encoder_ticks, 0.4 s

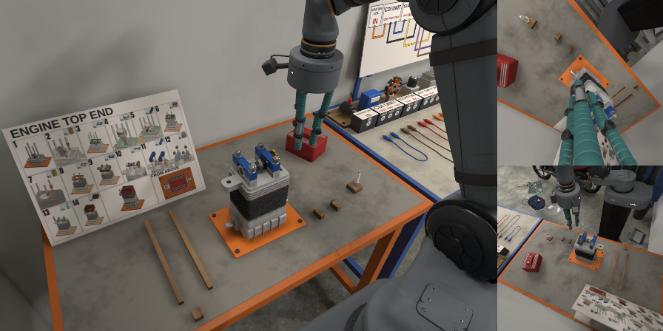R joints 73 -70 24 88 -23 80 69, 485 -169 263, 0 0 -100, -100 8 0, 30. Torso joints 789. Base. Camera 36 242 684, 65 -39 -65, -50 -87 2
2877,1253,2323,3051,1792,2956,2828,30,789,0,0,2048

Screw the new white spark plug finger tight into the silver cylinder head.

2932,1329,2419,3049,1827,2843,2427,30,789,0,0,2048
